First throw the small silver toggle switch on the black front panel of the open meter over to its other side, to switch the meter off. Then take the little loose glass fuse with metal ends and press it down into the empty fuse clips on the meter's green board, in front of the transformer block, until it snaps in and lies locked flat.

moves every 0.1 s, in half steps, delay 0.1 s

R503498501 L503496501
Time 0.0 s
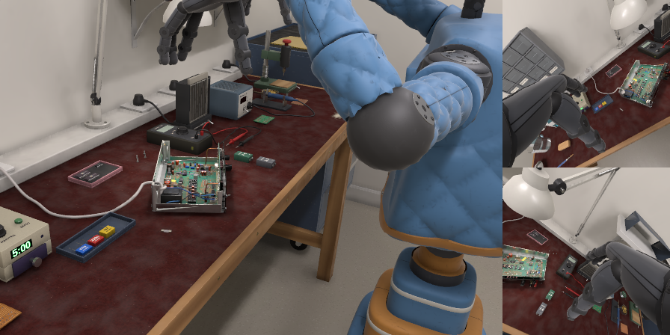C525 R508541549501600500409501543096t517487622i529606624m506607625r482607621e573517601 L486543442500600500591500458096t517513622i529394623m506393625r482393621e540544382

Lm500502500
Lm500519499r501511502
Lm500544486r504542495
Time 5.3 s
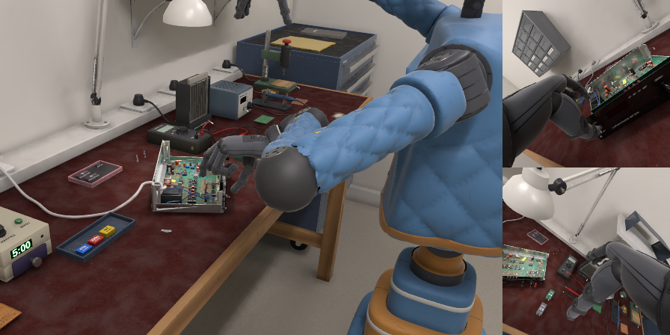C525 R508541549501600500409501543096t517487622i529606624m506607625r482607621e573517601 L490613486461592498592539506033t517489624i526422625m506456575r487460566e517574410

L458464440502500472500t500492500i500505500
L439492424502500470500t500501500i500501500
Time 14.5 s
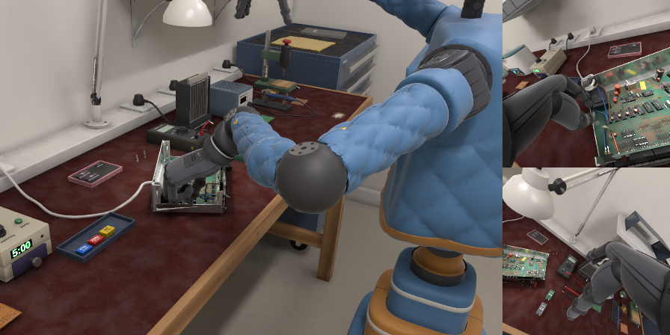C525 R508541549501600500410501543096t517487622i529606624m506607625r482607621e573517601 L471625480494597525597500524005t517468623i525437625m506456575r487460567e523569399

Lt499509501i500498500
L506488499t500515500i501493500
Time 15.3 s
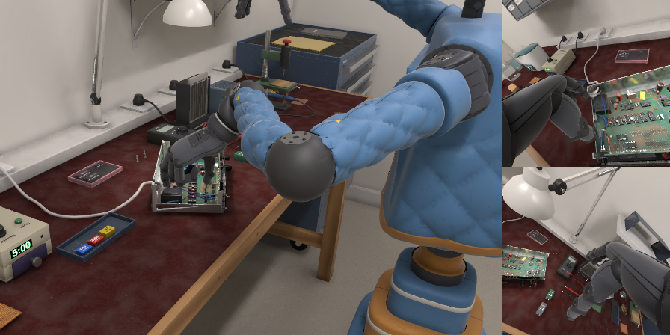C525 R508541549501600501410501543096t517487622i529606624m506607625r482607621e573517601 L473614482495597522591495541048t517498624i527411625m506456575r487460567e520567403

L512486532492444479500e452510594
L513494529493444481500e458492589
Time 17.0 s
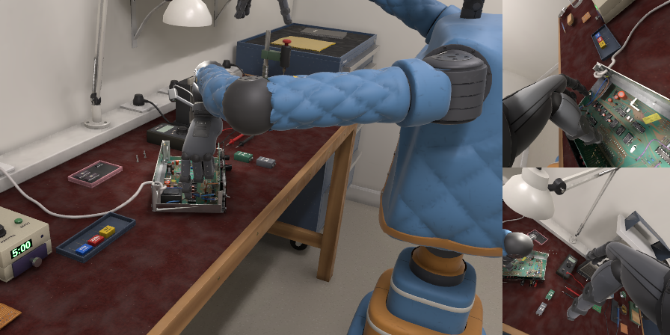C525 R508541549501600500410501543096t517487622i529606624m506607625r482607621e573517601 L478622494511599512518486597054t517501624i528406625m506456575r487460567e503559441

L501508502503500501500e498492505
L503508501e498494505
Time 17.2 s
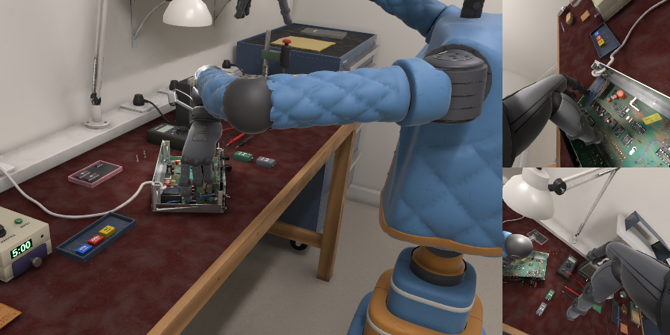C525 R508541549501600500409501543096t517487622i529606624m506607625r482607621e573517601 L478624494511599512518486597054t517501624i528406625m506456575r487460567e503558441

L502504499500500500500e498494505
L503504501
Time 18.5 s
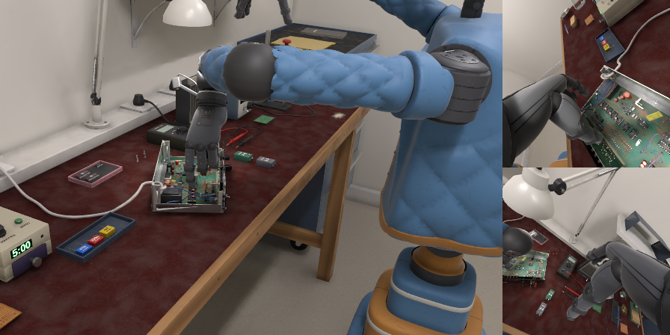C525 R508541549501600500410501543096t517487622i529606624m506607625r482607621e573517601 L482611494511599513518485597054t517501624i528406625m506456575r487460567e504541441

L564464506e508444507
Re500500500 L554478504e507454510
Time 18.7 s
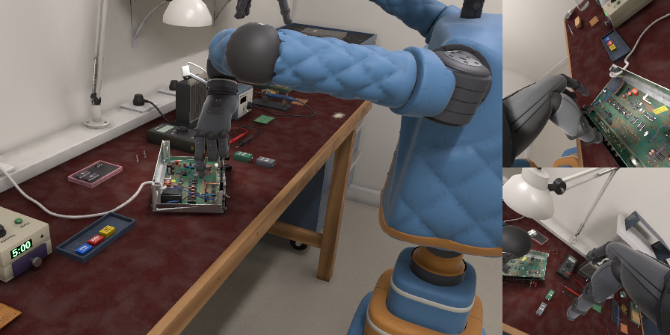C525 R508541549501600500410501543096t517487622i529606624m506607625r482607621e573517601 L489606494511599513518485597054t517501624i528406625m506456575r487460567e505534441

L538486503e506466512
L521494501e504482507
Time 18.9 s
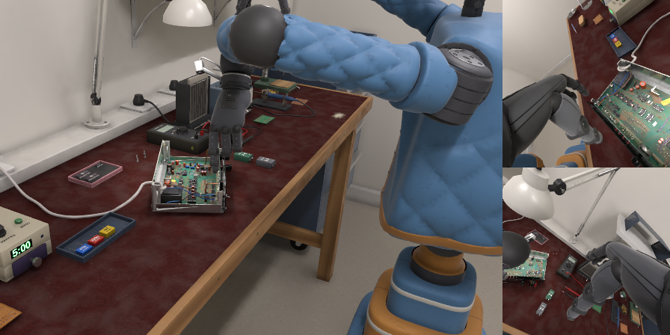C525 R509541549501600500409501542096t517487622i529606624m506607625r482607621e573517601 L494604495511599513518485597054t517501624i528406625m506456575r487460567e505530442

L507494501e500498504
Le499502503
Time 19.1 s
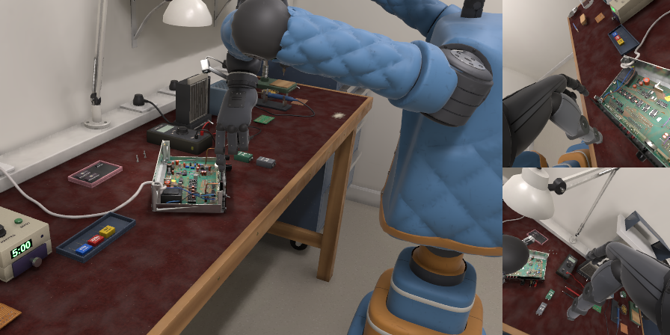C525 R508541549501600500409501543096t517487622i529606624m506607625r482607621e573517601 L495604495511599513518485597054t517501624i528406625m506456575r487460567e506529442

hold
hold
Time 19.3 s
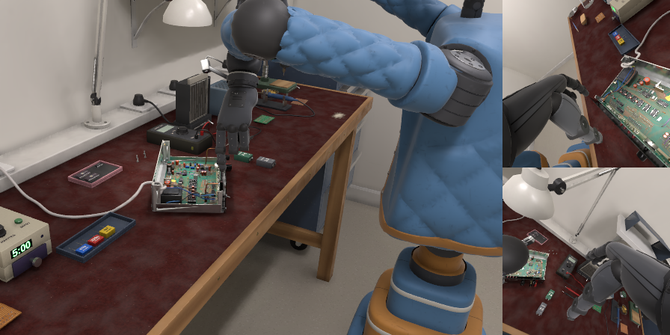C525 R508541549501600500409501543096t517487622i529606624m506607625r482607621e573517601 L495604495511599513518485597054t517501624i528406625m506456575r487460567e506529442

hold
hold
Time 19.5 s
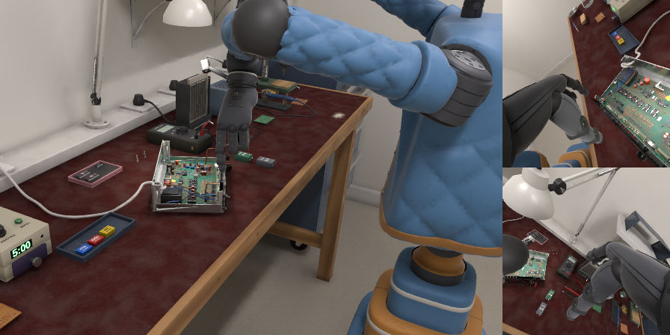C525 R508541549501600500410501543096t517487622i529606624m506607625r482607621e573517601 L495604495511599513518485597054t517501624i528406625m506456575r487460567e506529442

hold
hold
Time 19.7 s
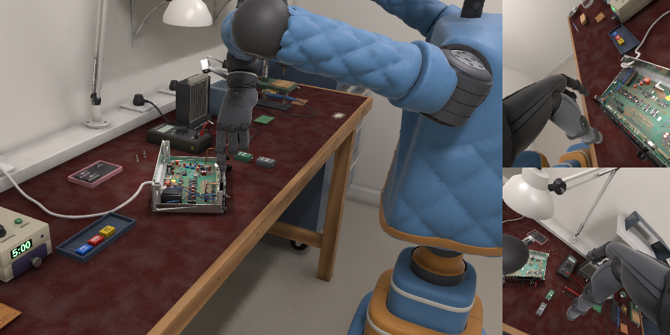C525 R508541549501600500410501543096t517487622i529606624m506607625r482607621e573517601 L495604495511599513518485597054t517501624i528406625m506456575r487460567e506529442

hold
hold
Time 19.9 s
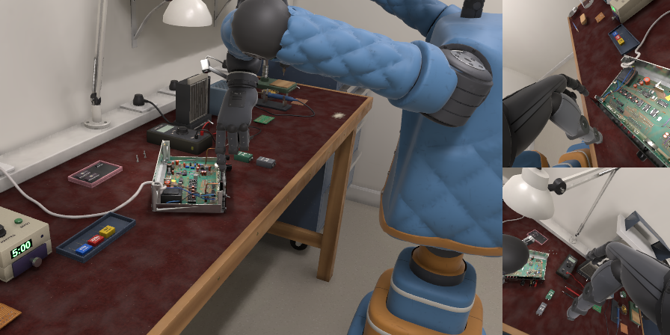C525 R508541549501600500410501543096t517487622i529606624m506607625r482607621e573517601 L495604495511599513518485597054t517501624i528406625m506456575r487460567e506529442

hold
hold
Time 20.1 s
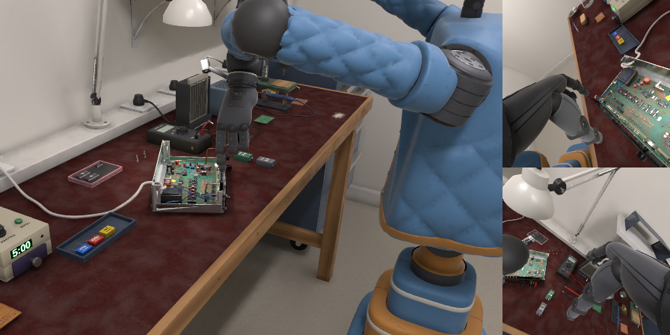C525 R508541549501600500410501543096t517487622i529606624m506607625r482607621e573517601 L495604495511599513518485597054t517501624i528406625m506456575r487460567e506529442

done
